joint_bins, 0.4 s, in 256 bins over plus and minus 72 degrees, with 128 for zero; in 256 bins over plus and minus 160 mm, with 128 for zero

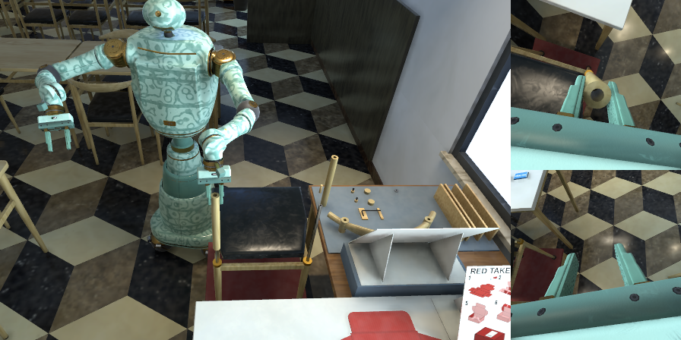R joints 55 65 -48 114 80 -65 -141, 544 -283 1145, 68 31 -66, 41 -91 0, 51. L joints 76 33 -59 60 85 -100 -112, 656 331 1086, 34 10 -94, 27 -96 0, 30. Torso joints 431. Base. Camera 1517 541 1976, -76 -7 -65, -13 99 5

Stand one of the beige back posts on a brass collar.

128 128 128 128 128 128 128 119 118 124 126 119 116 148 118 0 128 128 128 128
